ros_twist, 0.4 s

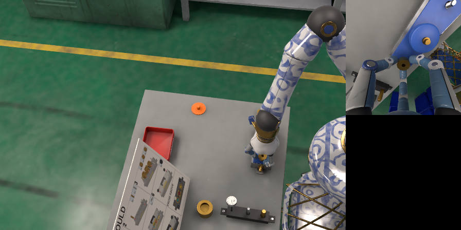R 379 49 75, -1 0 -100, -100 -9 1, 29, tips 0 -23 146, 21 11 146, -18 10 146. Base. Camera 417 793 1558, 17 -50 -85, -98 -19 -9

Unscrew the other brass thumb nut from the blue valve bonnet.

twist: {linear: {x: 0.002, y: 0.001, z: 0.009}, angular: {x: -0.02, y: -0.01, z: -1.54}}
gripper: {position: 0.043}
thumb: {thumb_x: 0.000, thumb_y: -0.015, thumb_z: 0.001}
index: {index_x: 0.009, index_y: 0.007, index_z: 0.000}
middle: {middle_x: -0.014, middle_y: 0.011, middle_z: 0.000}
cmd_vel: {linear: {x: 0.000, y: 0.000}, angular: {z: 0.000}}
